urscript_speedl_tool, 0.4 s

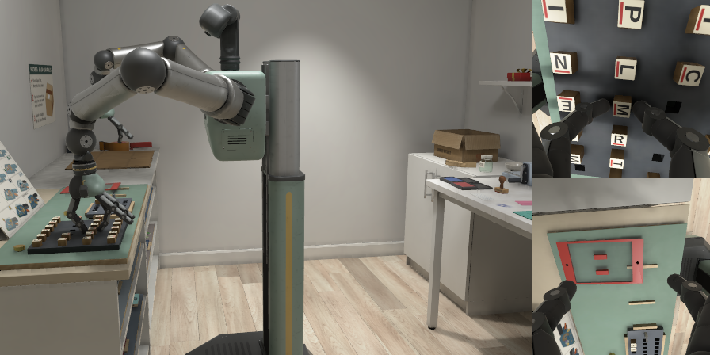R -630 251 2110, 0 100 1, 99 -1 17, 100, tips 0 -59 145, 23 101 130, 0 58 147, -23 102 129. L -469 403 1418, 6 100 0, -99 6 -15, 24, tips 0 22 145, 23 -103 129, 0 -20 146, -23 -103 129. Base. Camera 454, 0 19 98, 100 0 0

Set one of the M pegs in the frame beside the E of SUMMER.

speedl(in_tool([0.000, 0.000, 0.000, 0.00, 0.00, 0.00]), a=5) # right
rq_move(53) # right
set_thumb([0.000, 0.000, 0.000]) # right
set_index([0.000, 0.000, 0.000]) # right
set_middle([0.000, 0.000, 0.000]) # right
set_ring([0.000, 0.000, 0.000]) # right
speedl(in_tool([-0.001, -0.001, -0.028, 0.00, 0.00, 0.00]), a=5) # left
rq_move(231) # left
set_thumb([0.000, -0.004, 0.000]) # left
set_index([0.000, 0.000, 0.000]) # left
set_middle([0.000, 0.010, 0.000]) # left
set_ring([0.000, 0.000, 0.000]) # left
set_base([0.000, 0.000, 0.000])
